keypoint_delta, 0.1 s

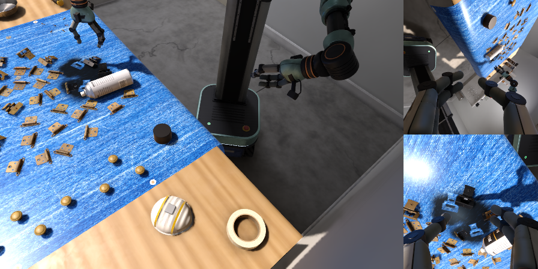R -430 708 975, -1 99 -12, 99 -1 -14, 72, tips 0 -45 145, 12 44 146, -12 44 147. L 209 562 632, -64 64 42, -75 -63 -20, 26, tips 0 22 146, 12 -21 147, -12 -21 147. Camera 1598, 4 81 59, 100 -5 0

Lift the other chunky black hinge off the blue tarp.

R494523510495501518498502490t500501500i500501500m500500500 L500500500503503500497498498t500500500i500500500m500500500
